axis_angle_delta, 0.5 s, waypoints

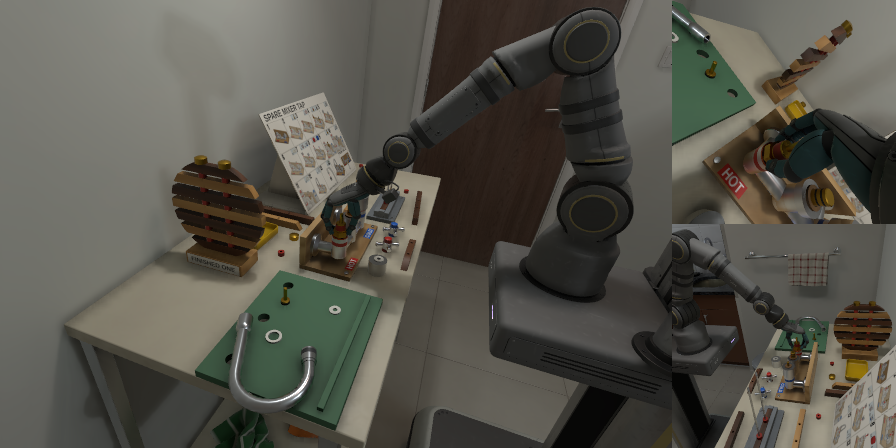R 504 33 95, 0 -2 -100, 99 17 0, 23, tips 13 22 104, 20 57 105, 4 57 105. Base. Camera 303 693 493, 27 -83 -49, -94 -34 6

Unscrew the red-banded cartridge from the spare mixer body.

position: 0.0 0.1 0.0; rotation: 0.01 0.01 1.00 49.4; gripper: 0.8; thumb: 0.2 2.5 -0.9; index: -0.2 -1.6 -0.5; middle: 0.0 -1.2 -0.5
base: 0.0 0.0 0.0
